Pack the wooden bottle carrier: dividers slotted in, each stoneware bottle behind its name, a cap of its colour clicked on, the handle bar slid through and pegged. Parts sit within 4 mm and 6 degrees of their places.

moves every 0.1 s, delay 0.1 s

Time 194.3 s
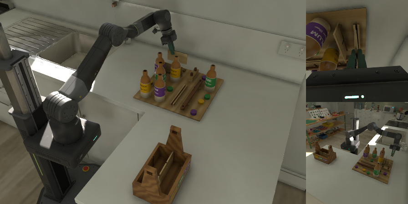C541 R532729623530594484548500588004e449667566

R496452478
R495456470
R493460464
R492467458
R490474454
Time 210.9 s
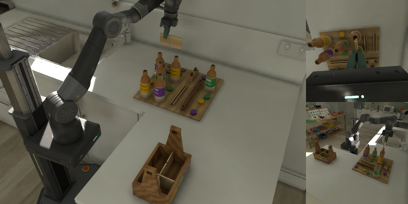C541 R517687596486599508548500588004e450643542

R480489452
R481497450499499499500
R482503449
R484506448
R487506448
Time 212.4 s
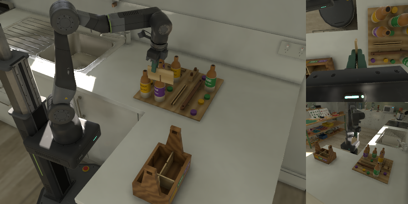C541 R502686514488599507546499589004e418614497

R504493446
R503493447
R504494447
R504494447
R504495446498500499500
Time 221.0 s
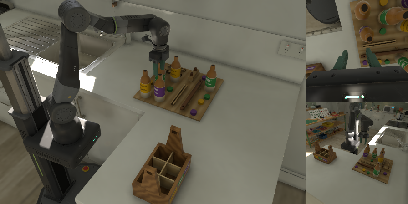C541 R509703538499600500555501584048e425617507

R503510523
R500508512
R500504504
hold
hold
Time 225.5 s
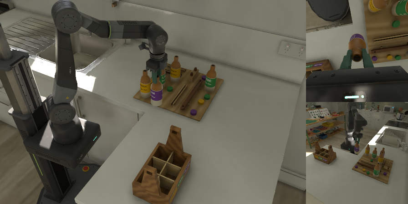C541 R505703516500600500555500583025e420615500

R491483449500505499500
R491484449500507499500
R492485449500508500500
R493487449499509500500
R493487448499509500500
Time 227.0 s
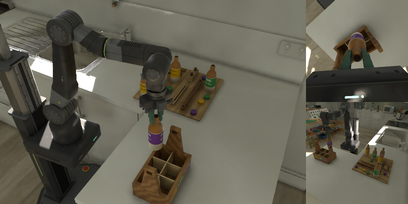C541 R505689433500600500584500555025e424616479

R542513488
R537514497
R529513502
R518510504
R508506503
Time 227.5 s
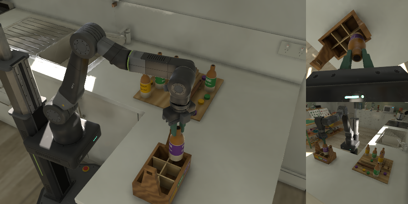C541 R525697428500600500584500554025e443624472

R502502501
hold
hold
R499498501
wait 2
R499498501
R499498502
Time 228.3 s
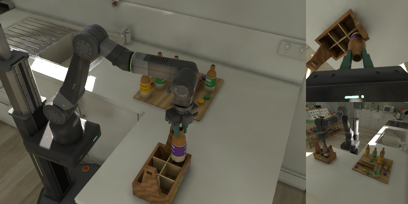C541 R526698429500600500584500554025e446625472

hold
hold
hold
R498503500
R498509500
R499512500500501501500
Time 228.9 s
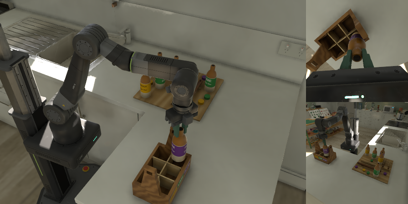C541 R526699429500600500584499554025e445625472

R499514501
R499521501
R499526501
R499528500
R499526500
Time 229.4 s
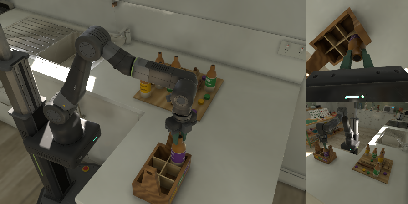C541 R526711429500600500585500553025e448627472

R498519500
R498510501
R498503501
hold
hold
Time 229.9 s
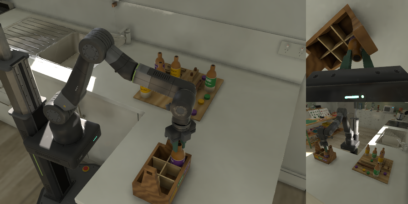C541 R526720429500600500585500553025e450628471

R499500500
R499501500500500500515
hold
R499500500
hold
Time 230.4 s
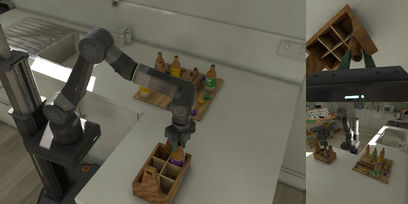C541 R526720429500600500585500553040e451629471

hold
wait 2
R499491501
R499483501
R501474500
R504468500500500500508
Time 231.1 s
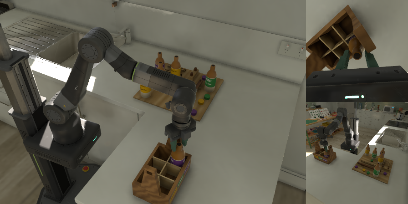C541 R526717429500600500585500553040e449628471

R508461504499499500500
R511458512498498499500
R508462525498496498500
R501469536497493498500
R494478544497491497500
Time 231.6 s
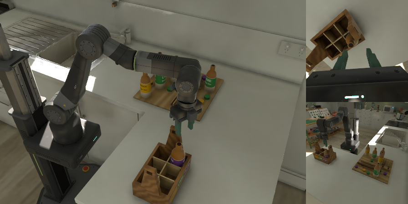C541 R531699432501600498583500555048e447626475

R490486548497489497500
R487491549496487497500
R486494549497486497500
R484496549498486496500
R484497548498486497500
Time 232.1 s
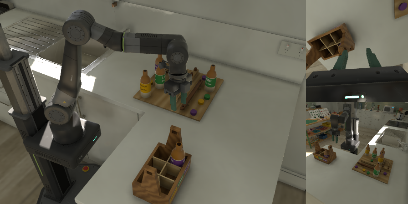C541 R526689460508599492568500573048e432618487

R483498549498486498500
R483501549499487498500
R482502549500487499500
R481502548501486500500
R481504548501486501500
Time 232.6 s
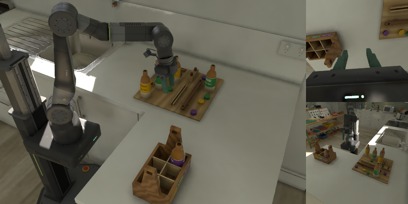C541 R517689488514599491547501588048e418614493

R481505549501486502500
R481506549502486504500
R480507548502486505500
R480509548502486505500
R480510548502486505500
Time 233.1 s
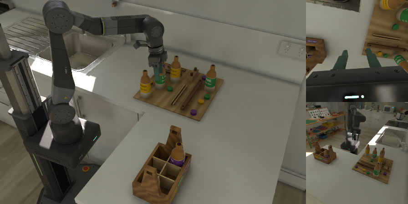C541 R507693515511599497522501598048e413613497

R479511547501487505500
R479513546501488505500
R480514545501490505500
R481516544501492504500
R484516538500494503500
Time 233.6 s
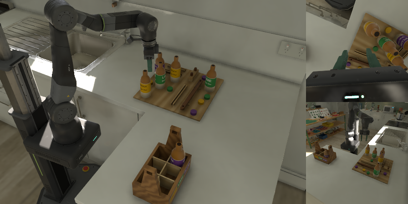C541 R496699541503600500498501600048e415614504

R486515530500497502500
R491512519501499501500
R495509509
R498505503
hold
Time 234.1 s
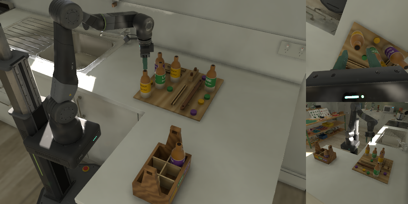C541 R490706555500600500492500600048e417615510

hold
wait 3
R500499498
hold
R500500498
hold
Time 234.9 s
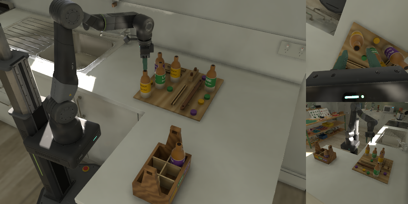C541 R490707556500600500492500600048e417615510

hold
R499504499
R499511499
R500518499500499500500
R500523499
R500521499
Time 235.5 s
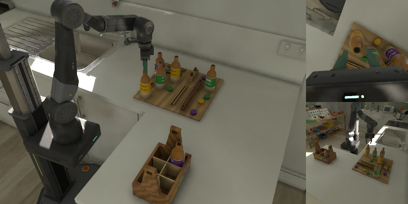C541 R490712556500600500492500600048e418616511

R499516499
R499511499
R499508499
hold
hold
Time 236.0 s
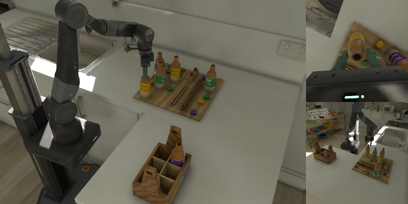C541 R491720556500600500492500600048e421617514

R500499499500500499460
R500500499500500500460
R499500499500500500460
R499499499500500500460
R499499499501500500475
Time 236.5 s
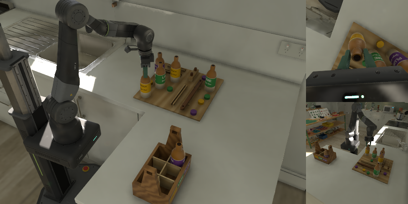C541 R491721556500600500492500600033e421617514

hold
R499499500500500500500
hold
hold
hold
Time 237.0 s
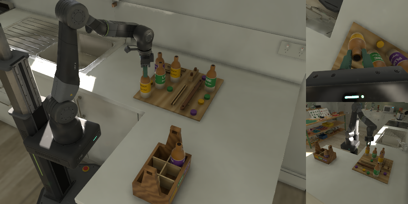C541 R491721556500600499491501600025e421617514

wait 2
R500493496
R500488489
R502484474
R503482460
R504482452
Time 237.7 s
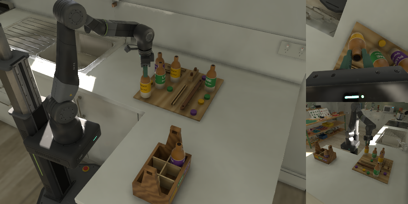C541 R491718550500600500491500600025e419616510

R504484449
R504485448
R504485447
R504486447
R503486447
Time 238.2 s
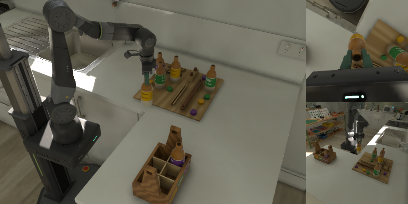C541 R493710523500600500491500600025e413613499

R503486448500501500500
R503485448
R502484447
R501483447499501499500
R499482448
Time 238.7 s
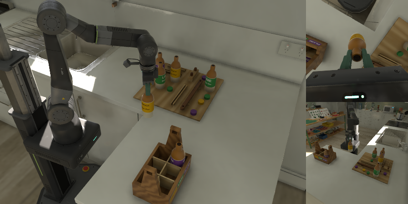C541 R495703494499600501492499600025e408612492

R498481449
R499483449
R502487448500501500500
R506492447
R509495447
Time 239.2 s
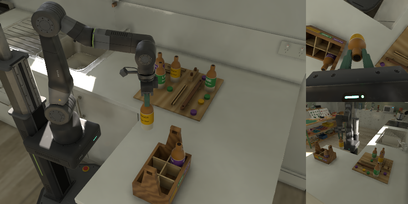C541 R495695466500600501494499600025e408612488

R511497447
R512499447
R513500447
R513500448
R513500448
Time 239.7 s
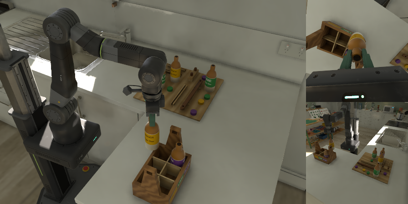C541 R501694437500600501494499600025e422615480

R513500448
R513501450
R512502453
R510503460
R508503468
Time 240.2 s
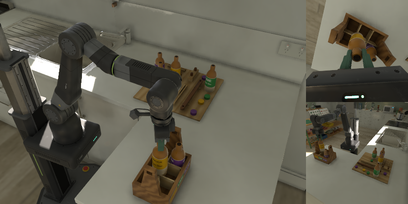C541 R508695411500600501494499600025e437622466

R504503480
R502502490
R500501496
hold
hold
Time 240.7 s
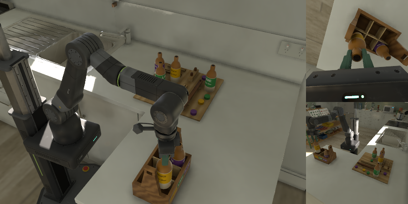C541 R511698398500600501494499600025e442627459

hold
hold
R499497502
R499497503
R499497503
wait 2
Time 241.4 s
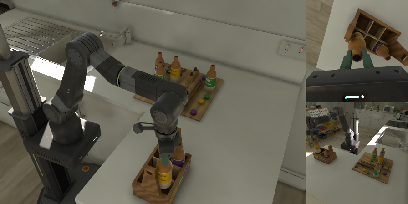C541 R511698398500600500494500600025e442627460

R499503502
R499509502499501500500
R499513502
R500514501
R499520501
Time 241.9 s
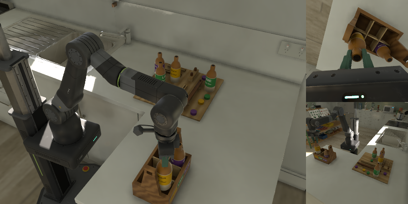C541 R511702399500600500495500600025e443627460

R499526501
R499528501
R499526501
R499519501
R498511501
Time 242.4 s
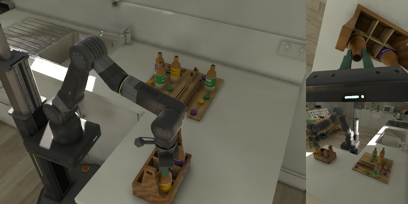C541 R511717399500600500495500600025e445629458

R499503501
R499500501
hold
hold
R499500501500500500515
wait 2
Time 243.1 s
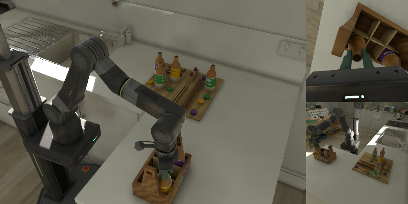C541 R511720399500600500495500600025e446630458

hold
R499499501
hold
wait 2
R499491501
R499481501
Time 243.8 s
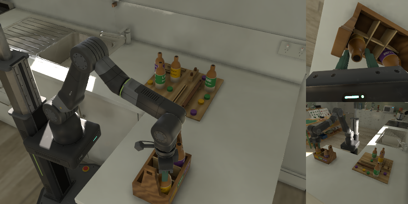C541 R511720399500600500495500600040e446630458

R499473504
R499470511500500500508
R498471526500500499500
R497474541
R497478550500499498500
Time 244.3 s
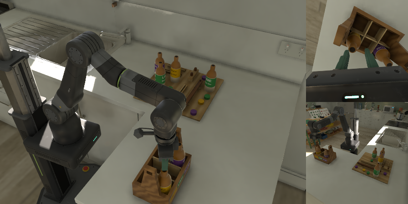C541 R511707404501600500495500600040e441625463

R498482552501499498500
R497485552501499497500
R497487553500499497500
R497487553500499497500
R498489553501499496500
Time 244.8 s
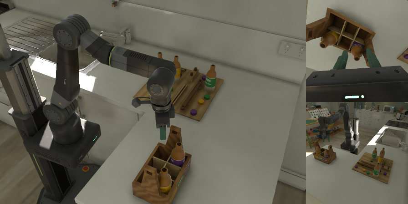C541 R510698433505600500493501600048e428617477

R498490553501499496500
R499492554501499497500
R500496554501499497500
R501501553501499497500
R502504553501499498500
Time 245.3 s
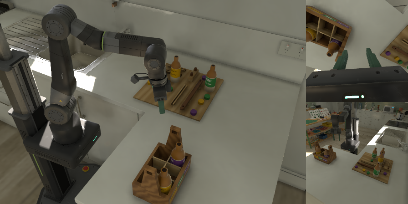C541 R510693459511599500492501600048e416613487

R502506554501499498500
R501507554501499498500
R501506554501499498500
R500505553501499498500
R500505553
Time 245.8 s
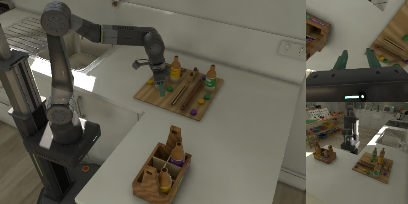C541 R511696492515599501490501600048e413613492

R500505553501499499500
R501505554
R500505553
R500505553
R499505553
